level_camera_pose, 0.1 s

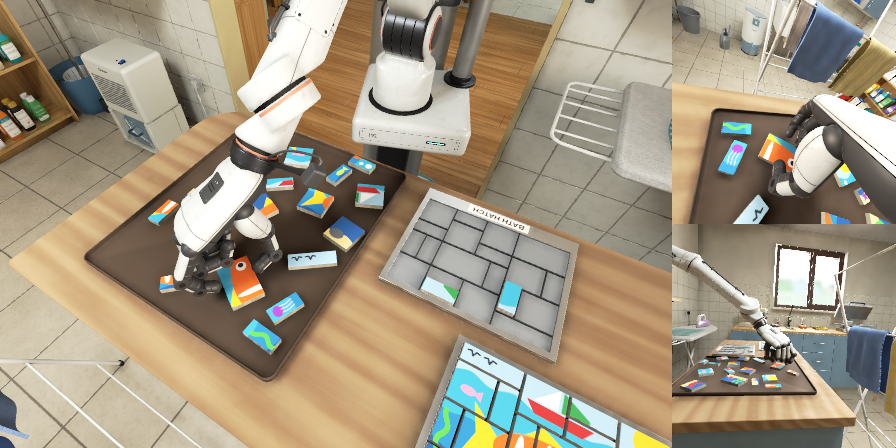R -156 503 291, 8 98 -15, -87 0 -49, 30, tips 22 31 157, 23 103 159, 9 62 105, -14 57 94, -30 56 84. Base. Camera 526, 0 78 63, 100 0 0
R461626323508598485413500451030t500500500i500500500m500500500r500500500l500500500 B500500500

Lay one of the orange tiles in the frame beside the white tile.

Rt501500500l500500499
